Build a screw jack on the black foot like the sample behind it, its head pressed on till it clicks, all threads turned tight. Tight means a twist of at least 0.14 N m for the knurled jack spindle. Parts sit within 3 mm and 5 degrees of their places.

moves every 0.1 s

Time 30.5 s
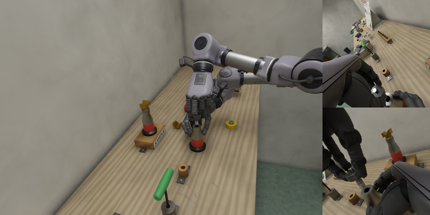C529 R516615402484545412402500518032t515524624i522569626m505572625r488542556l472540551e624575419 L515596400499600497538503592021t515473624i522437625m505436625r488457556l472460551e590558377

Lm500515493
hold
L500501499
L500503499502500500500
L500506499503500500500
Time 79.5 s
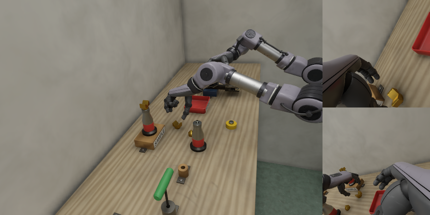C529 R548594476469547417406500535067t515506624i524587626m505588625r489540566l473537559e649597462 L500613435468593484572513432057t515490624i524417626m505416625r489460566l473462559e599588385

L501507500500499500500t500495500i500503500m500504500
L501515500500498500500t500493500i500504500m500505500
L501518500i500504500m500505500
L500516499500499500500t500496500i500505500m500505500
L500514499t500496500i500505500m500505500
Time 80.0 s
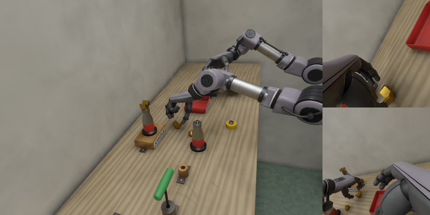C529 R548594476469547417406500535067t515506624i524587626m505588625r489540566l473537559e649597462 L500620435468593483574513434044t515483624i523423626m505423625r489460566l473462559e600589385

L500514500i499506500m500505500
L500513500t500496500i499506500m500505500
L500510500t500496500i499506500m500505500
L500506500t500496500i499506500m500505500
Lt500496500i499507500m500505500
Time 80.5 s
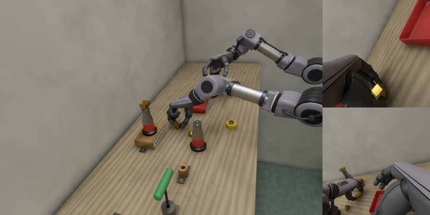C529 R548594476469547417406500535067t515506624i524587626m505588625r489540566l473537559e649597462 L501626435468593483574513434031t515477624i522432626m505431625r489460566l473462559e600590384

Lt500496500i499507500m500505500
Lt500499500i500503500m500501500
Lt502481495i499510497m500507497r500499498l500500499
Lt504463486i499518493m500515493r500500497l500500497
Lt506452476i498525489m500522489r500500497
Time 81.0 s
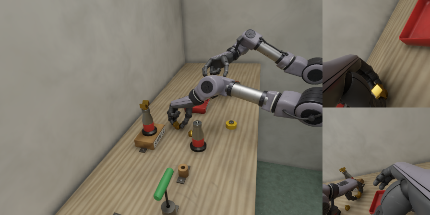C529 R548594476469547417406500535067t515506624i524587626m505588625r489540566l473537559e649597462 L501626435468593483574513434026t514475624i522435626m505434625r489460564l473462557e600590384

Lt506454477r500500497
L500498500t507454477i498526489m500523489r500500497l500500498
L501490499500501500500r500500497l500500498
L503480497500504500500r500500497l500500498
L509470491500511500500r500499497l500499498
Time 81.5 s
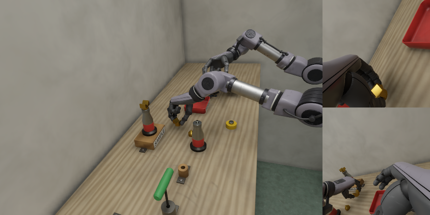C529 R548594476469547417406500535067t515506624i524587626m505588625r489540566l473537559e649597462 L502620434468593485571513430025t514475624i522435626m505434625r489460559l473462554e601590384

L516462485500520500500
L521457480500526499500r500499498l500499498
L522457478500528499500
L522457479500528500500
L521461481500526500500t508454476r500499499l500499499
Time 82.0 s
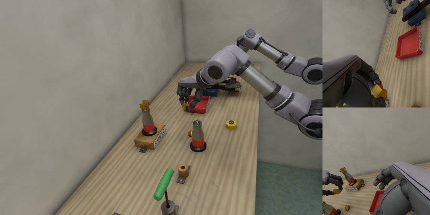C529 R548594476469547417406500535067t515506624i524587626m505588625r489540566l473537559e649597462 L512597423463593502530514406025t514475624i522435626m505434625r488459557l472461552e600596376

L516470485500520499500
L509480490499513499500
L504490495499507499500
L501496498500502499500
L500500499
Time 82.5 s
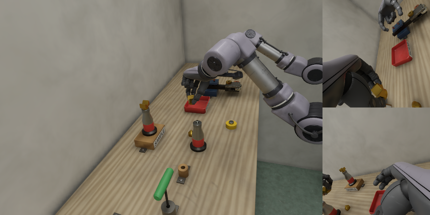C529 R548594476469547417406500535067t515506624i524587626m505588625r489540566l473537559e649597462 L516590419465593507514513402025t514474624i522435626m505434625r488458556l472460551e594595371

L500500500
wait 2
B497504500
B490514500
B482526500
B477534501
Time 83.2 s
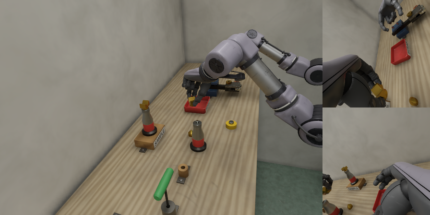C529 R549593470469547417406500535067t515506624i524587626m505588625r489540566l473537559e650597455 L517590414465593507514513402025t514474624i522435626m505434625r488458556l472460551e594595364

B478532501
B484523500
Lt509454477i498527489r500499500
hold
hold
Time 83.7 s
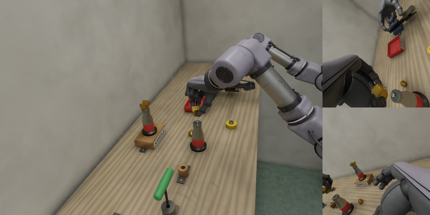C529 R550594457469547417406500535067t515506624i524587626m505588625r489540566l473537559e651597443 L517590401465593507514513402025t516475624i522435626m505434625r488457556l472460551e595595352

hold
Lt506453476m500521490
hold
hold
R494503491500499500500t500499500i500501500m500501500 L500505500
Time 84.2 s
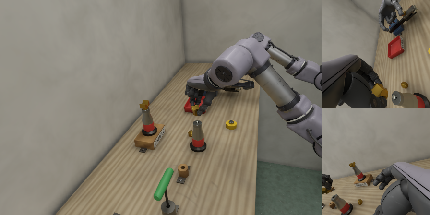C529 R550594458469547417406500535067t515506624i524587626m505588625r489540566l473537559e651597444 L517590401465593507514513402025t517475624i522435626m505435625r488457556l472460551e595595353

R488506481500498500500 L500510500
R480510470500497500500i500501500 L500511499
R475513462500496500500 L500508499
R471514456500495500500 L500505500
R470515455500495500500
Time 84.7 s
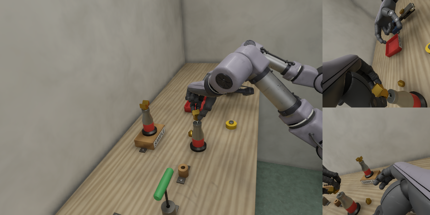C529 R540599444474546415405500530068t515505624i524588626m505588625r489540566l473537559e642594433 L518594401465593507514513402025t517475624i522435626m505435625r488457556l472460551e597597352

R470516455500495501500
R471515456500495501500
R473514458500496500500 Lt505453476
R474513460500496500500
R481510471
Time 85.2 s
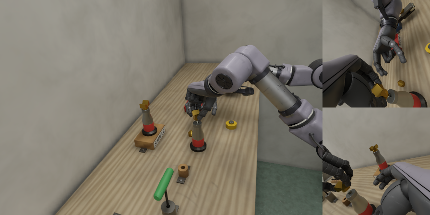C529 R522608418483546413402500519068t515505624i524588626m505588625r489540566l473538559e630582424 L517595401465593507514513402025t516475624i522435626m505435625r488457556l472460551e597597352

R487506481500499500500 L500500500
R494504491
hold
hold
hold
hold
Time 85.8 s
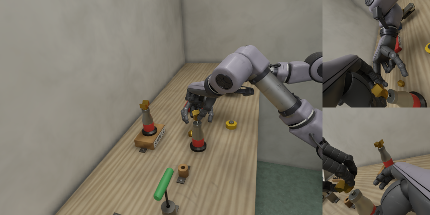C529 R519609413484546412402500518068t515505624i524588626m505588625r489540566l473538559e627577424 L518595401465593507514513402025t516475624i522435626m505434625r488457556l472460551e597597351

hold
R499499500
hold
Lt505454477m500521491
hold
hold
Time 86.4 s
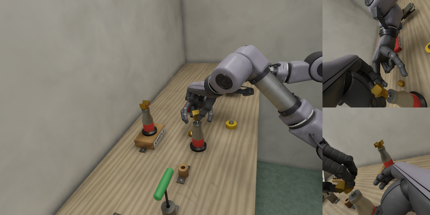C529 R519609413484546412402500518068t515505624i524588626m505588625r489540566l473538559e626576424 L518595401465593507514513402025t515475624i522435626m505434625r488457556l472460551e597597351

R499503495t500503500i500497500m500497500 L500502501498500499500
R498506490t500505500i500496500m500495500 L500504501497500498500
R498507487t500505500i500496500m500495500 L500505501497500499500
R498506486t500505500i500495500m500495500 L500506501
R499507486t500504500i500495500m500495500 L500507501
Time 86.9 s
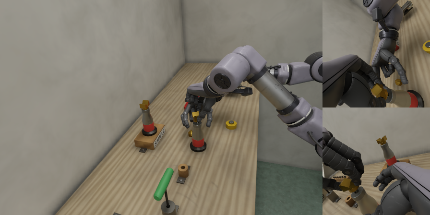C529 R518612408484545412402500518058t515510624i524583626m505583625r489540566l473538559e626576421 L518597401466594504515509401025t514475624i522435626m505434625r488457556l472460551e597596353

R498507486t500504500i500495500m500495500 L500507500
R498507487t500504500i500495500m500495500 L500505500
R499505489t500504500i500495500m500495500
R499503494t500504500i500495500m500495500 L500501500
Rt500504500i499495500m500495500
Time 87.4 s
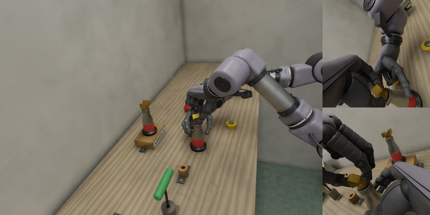C529 R517615402484545412402500518045t515516624i523576626m505576625r489540566l473538559e625575419 L518599401466594504515509401025t514475624i522435626m505434625r488457556l472460551e598597352

Rt500504500i499495500m500495500
Rt500504500i499494500m500495500
Rt500504500i499494500m500500499
Rt500499500i499494500m500501500
Rt501511498i500495498m500494498r500500499l500500499
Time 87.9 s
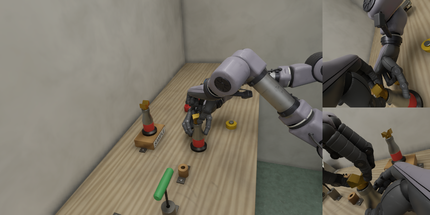C529 R517615402483545412402500518037t515519625i522569626m505572625r489540566l473538559e625575419 L518599401466594504515509401025t514475624i522435626m505434625r488457556l472460551e598597352

Rt502523495i499490497m500488497r500500497l500500498 L500503500
Rt501520495i499491497m500490497l500500497 L500505500
Rt501520495i499490497m500490497r500500497 L501508499t508454476m500522489
Rt501521495i499489497r500500497l500500498 L501511499
Rl500500498 L502514499
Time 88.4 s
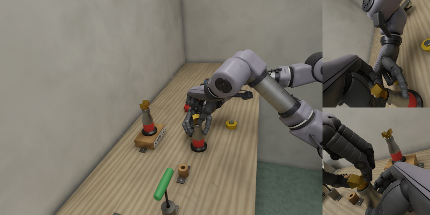C529 R517615402484546412402500518033t515521624i522568625m505570625r489540562l473538556e625575419 L518599401465594504515510402025t514475624i522435626m505434625r488457556l472460551e599598352

Rr500500497l500500498 L502516499t507454477i498526489m500522489
Ri499490497m500490497l500501498 L502518499
Rt502525493i499489497m500489496r500501497l500501498 L502519499
Rt502528491i499487496m500487495l500501498
Rt503531490i499486496m500486495r500501498l500501498
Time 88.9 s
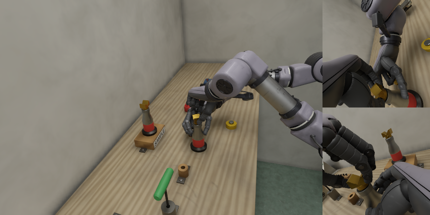C529 R516615402484546412402500518033t515521624i522567625m505570625r488541558l473539553e625575419 L518599401465593504515510402025t512475624i522436625m505434624r488457556l472460551e599598352

Rr500501498
Rr500501499l500501499 L501518498
Rr500501499l500501499 L501516498
L501513499
L500508499
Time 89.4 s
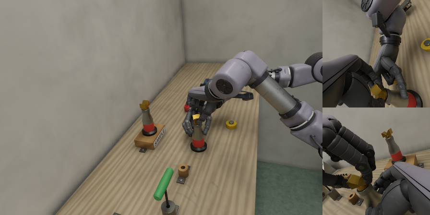C529 R516615402484546412402500518032t515522624i522567625m505570625r488543556l472540551e625575419 L518599401465594504515510402025t512475624i522436625m505434624r488457556l472460551e599598352

L499504500
L499501500
L499499500
L499498500
L499498500
